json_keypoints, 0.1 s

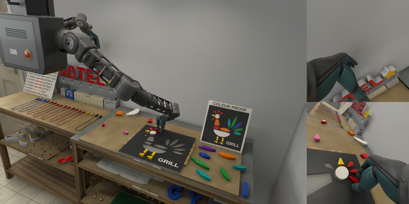R 369 -599 40, 2 3 -100, 65 76 3, 13, tips 15 26 124, 15 64 126, 7 44 63, -11 42 56. L 541 61 481, 0 0 -100, -100 0 0, 96, tips 15 12 123, 21 -106 124, 4 -106 125, -13 -107 122. Base. Camera -759 -1003 737, 85 35 -38, 41 -91 7
{"right": {"points": [367.4, -602.4, 160.1, 358.6, -612.1, 39.6, 380.2, -586.5, 40.6], "thumb": [15.5, 25.5, 124.4], "index": [15.1, 63.5, 125.9], "middle": [6.9, 44.5, 63.5], "ring": [-10.7, 42.5, 56.1]}, "left": {"points": [540.6, 61.2, 601.3, 482.5, 61.2, 481.3, 598.5, 61.3, 481.3], "thumb": [15.1, 12.0, 123.1], "index": [21.1, -105.7, 124.2], "middle": [4.0, -106.2, 125.3], "ring": [-12.5, -106.9, 121.6]}, "base": [0.0, 0.0, 0.000]}

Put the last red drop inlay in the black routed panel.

{"right": {"points": [367.4, -602.4, 166.1, 358.2, -612.6, 45.6, 380.6, -586.1, 46.6], "thumb": [15.5, 26.5, 124.4], "index": [15.1, 67.5, 125.9], "middle": [5.9, 43.5, 70.5], "ring": [-10.7, 41.5, 62.1]}, "left": {"points": [540.7, 61.1, 601.4, 482.7, 61.0, 481.4, 598.7, 61.1, 481.3]}, "base": [0.1, 0.1, 0.000]}
